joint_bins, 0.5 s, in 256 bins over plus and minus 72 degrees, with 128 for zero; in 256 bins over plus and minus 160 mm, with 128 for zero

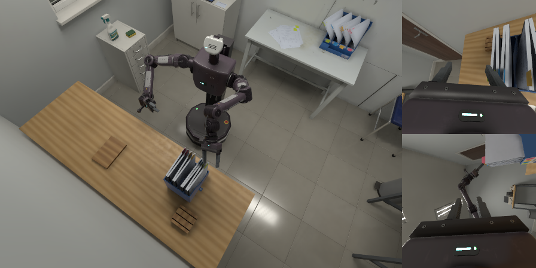R joints 38 73 -68 98 52 54 16, 508 -229 1013, 29 83 47, 7 47 -88, 36. L joints 131 20 -120 49 -72 -2 -82, 751 315 1178, 69 36 -63, -5 -84 -54, 80. Torso joints 593. Base. Camera 1115 398 2256, -41 -18 -89, -46 89 3

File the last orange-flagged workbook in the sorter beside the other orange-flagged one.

128 128 128 128 128 128 128 83 128 128 128 127 128 128 128 186 128 183 128 126
